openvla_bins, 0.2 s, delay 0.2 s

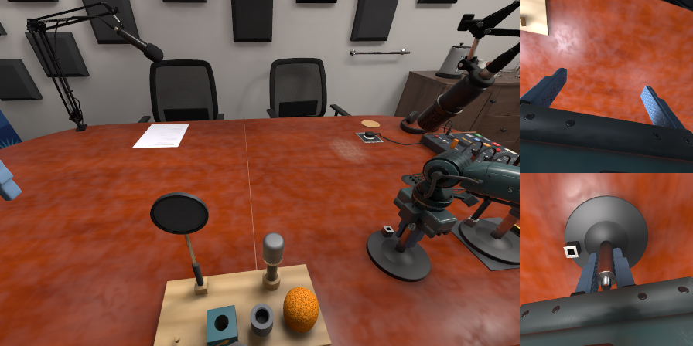R 364 162 554, 0 81 58, 23 57 -79, 21. L -431 29 325, 0 81 58, -100 5 -8, 110. Base. Camera 527, 0 -81 -58

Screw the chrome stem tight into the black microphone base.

128 128 128 129 197 175 72 128 128 128 128 128 128 255 128 128 128
